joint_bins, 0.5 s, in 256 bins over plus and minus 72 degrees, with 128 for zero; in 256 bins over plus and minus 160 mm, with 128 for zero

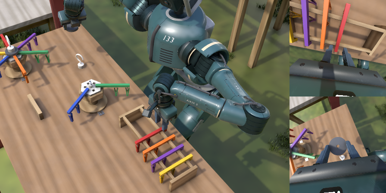R joints 142 57 -126 120 -78 115 -30, 346 -360 978, -9 -51 -85, -98 17 0, 52. L joints 118 74 -103 136 105 -94 61, 301 268 888, 0 0 -100, 0 -100 0, 32. Torso joints 251. Base. Camera 809 874 1892, -39 -55 -74, -82 57 1

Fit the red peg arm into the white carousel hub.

128 128 128 128 128 128 128 98 123 130 125 130 121 132 126 74 128 128 128 128
